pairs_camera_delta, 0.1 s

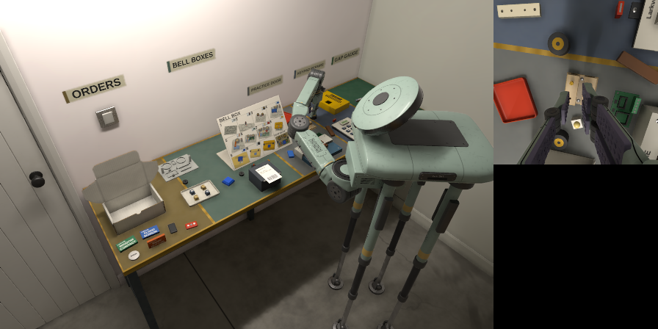R 372 -302 2057, 2 65 76, 68 55 -49, 18. Base. Camera 1221, -2 -76 -65

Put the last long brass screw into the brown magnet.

position x=+2 y=+7 z=+30 rotation rx=-6.1 ry=-2.2 rz=-2.5 | base forward=+0 left=+0 turn_left=+0.0
